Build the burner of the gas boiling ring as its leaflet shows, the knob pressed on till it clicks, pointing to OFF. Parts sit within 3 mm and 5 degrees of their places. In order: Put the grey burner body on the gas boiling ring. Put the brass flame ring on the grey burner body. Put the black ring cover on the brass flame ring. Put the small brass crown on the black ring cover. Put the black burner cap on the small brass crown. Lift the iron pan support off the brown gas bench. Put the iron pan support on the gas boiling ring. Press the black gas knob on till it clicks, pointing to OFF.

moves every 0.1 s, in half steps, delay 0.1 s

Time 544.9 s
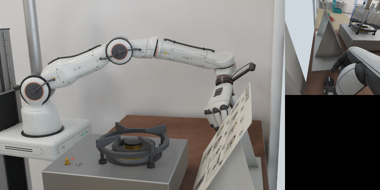C514 R580615550534590473433503426029t521531676i522602678m509562605r486557594l470556585e476540593

hold
hold
hold
R497512499
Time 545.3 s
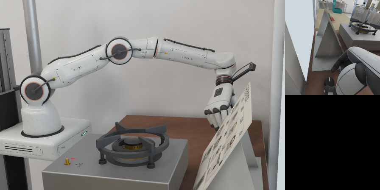C514 R580615550534590473433504426029t521531676i522602678m509562605r486557594l470556585e476540593

R497526499
R497534499
R497530499
R499522498
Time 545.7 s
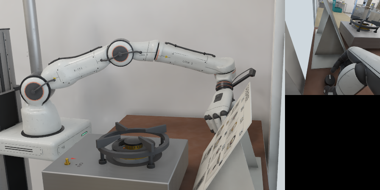C514 R580621550534590473432503426029t521531676i522602678m509562605r486557594l470556585e476542593

R497516499
R497508499
hold
hold
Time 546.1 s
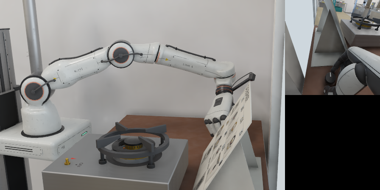C514 R580624550534590473433503426029t521531676i522602678m509562605r486557594l470556585e477543593

Rt500503500i499499500
Rt500509500i499493500
Rt500512500i499490500
Rt500511500i500489500
Rt500498500i500498500
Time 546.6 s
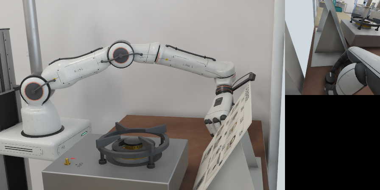C514 R580624550534590473433503426019t521539676i521598678m509562605r486557594l470556585e477543593

Rt501508497i502488497m500500498r500500498l500500498
Rt502520493i503477493m500500495r500500496l500500496
Rt503530490i504471490r500500496l501500496
R497496499t503529491i504472491m500500495r500500496l501501496
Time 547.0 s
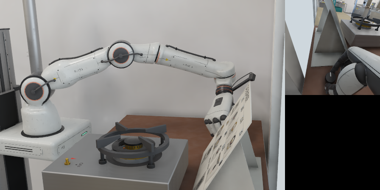C514 R580624550534590473433503426017t521540676i522595678m509562602r486557592l470556583e477543593

R497486499t503529491i505471491m500500496r500500496l501501496
R497474499t502523494i503478494m500500496r500501496
R497456502t501516496i501486496m500500496r500501496l500501497
R492440507t501513497i501489497m500500496r500501496l500501497
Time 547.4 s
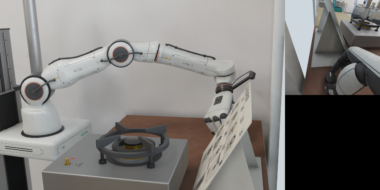C514 R580622550534590473433503426017t521540676i522594678m509562597r486557586l470557578e476542593

R482426520500494500500t501515497i502487497m500500496r500501496l500501497
R467424534500488500500i502486497m500501496r500501496l500501497
R451422539500484500500r499501497
R439426534500484500500t502519495i503481495m500502498r499502498l500501499
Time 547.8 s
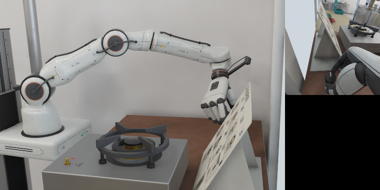C514 R577607555536590475436504423017t521540676i521595678m509562591r486558581l469558574e470529595

R432430511501482502500t502522493i503478494
R426434486501480502500t503526492i504474492r500502499
R422436463501480502500t503529491i505471491
R421436450501478502500
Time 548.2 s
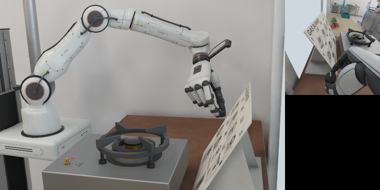C514 R563592558539590481449504414017t522541676i521595678m509564589r486560580l469559573e452506595

R423438442499476503500
R425440438499474503500t502529490
R424442436499474503500
R425442433498474501500
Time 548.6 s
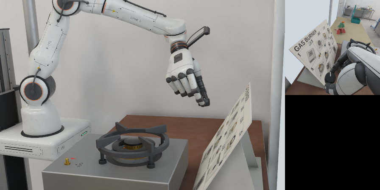C514 R548581548542590488464504407017t522541676i523595678m509564589r486561579l469559572e428491590

R425444433500474500500
R425442433500472500500
R426442435498472501500
R426442435498472501500
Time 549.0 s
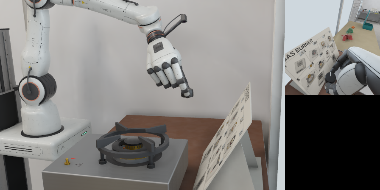C514 R530567533543590499488504401017t521541676i523595678m509564589r486561579l469559573e404485589

R427444437498472501500t504529491
R429448437498472501500
R431454439500474500500
R431464444500476500500
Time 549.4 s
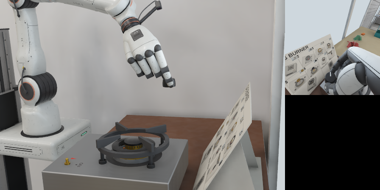C514 R516557521543590507508504400017t522541676i523595678m509564589r486561579l469559572e388485594

R433474447498476501500
R430486446498476501500
R428496447498478501500
R425508449498478501500
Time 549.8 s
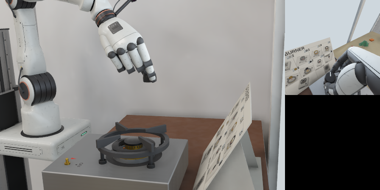C514 R499550508540590516529504404017t522541676i523595678m509564589r486561579l469559572e385485599

R424520452498476501500
R423534453498474501500
R423550453500474500500
R422560456500474500500
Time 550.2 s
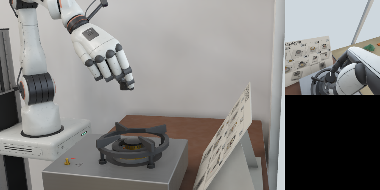C514 R482554498537590523546503411017t522541676i523595678m509564589r486561579l469559573e389485599

R424566459498474501500
R423570462499476503500
R423572462501476502500
R426570463501478502500
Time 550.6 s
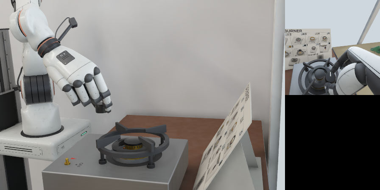C514 R465568489532590529563503422017t522541676i523595678m509564589r486561579l469559573e394484589

R429568464499480503500
R434566468498482501500
R444560473500486500500
R455550480501490502500
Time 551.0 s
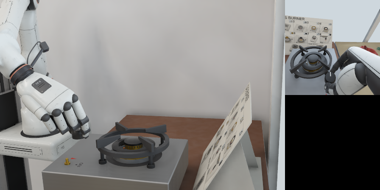C514 R449583481527590534574503433017t522541676i523595678m509564589r486561579l469559572e395486573

R471538487499494503500
R484526493
R492512498
Rt503525492i502476492m500500499l500500499
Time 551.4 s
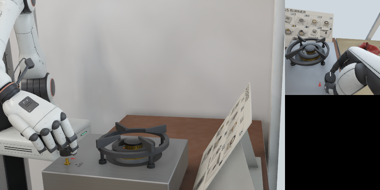C514 R442592478525590535578503437017t522541676i523595678m509564589r486561579l469559572e394488564

Rt503517495i501483495r499501498l500501499
Rt502512497i500488497
Rr500501500
R501498502500498500500t500513497l501499500
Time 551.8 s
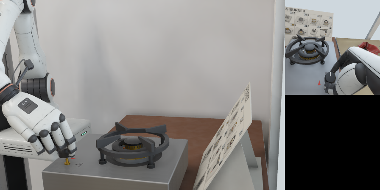C514 R441593478524590535577504437018t524540676i521595677m509564588r485561578l468560571e394488564

R502498503
hold
hold
R501500502501494502500
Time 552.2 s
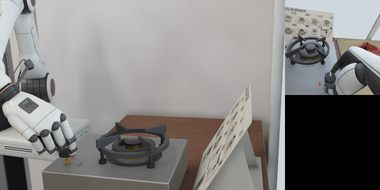C514 R442593478524590535578504438018t523540676i521595677m509564588r486562579l469559572e394489564

R503500501502490503500
R503500501502488503500
R502500503502488503500t499513497m500500501l501500501
R501500502
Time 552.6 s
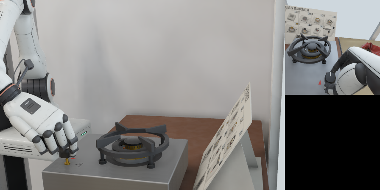C514 R442593478520590538582506443018t523540676i521595677m509564588r486562579l469559571e395489562

R501502502
R501504502
R501510502
R500514500
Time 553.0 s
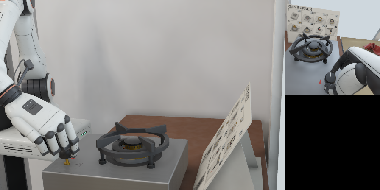C514 R442594478518590539583507445018t522540676i521595677m509564589r486562579l469559572e395490560

R498516501
R499516503
R499514503
R501514502
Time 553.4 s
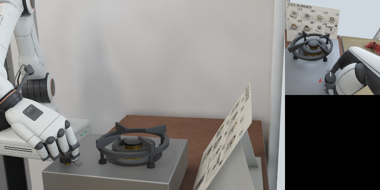C514 R442597478518590539583507445018t522540676i521595677m509564589r486562579l469559572e395491559

R501512502
R499516503t500517496i503485497
R499518503t499520494i503483496r500499500
R499520503t499523493i503480495
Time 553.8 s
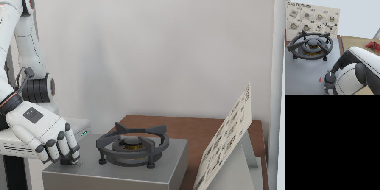C514 R442599478519590539583506445018t523540676i521594677m509564589r486562579l469559572e395491558

R500520504t500525493i503476493
Rt501528491i504473491
Rt501530491i504472491
R500518504
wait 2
R500514504
R500508504
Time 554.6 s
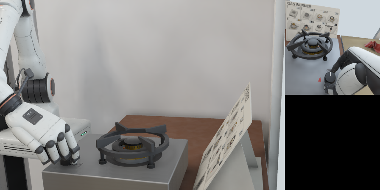C514 R442599478519590539583506445018t524539676i522593677m509564589r486561580l469559572e395491557

R500502504
R500498504
R500496504
R500494504
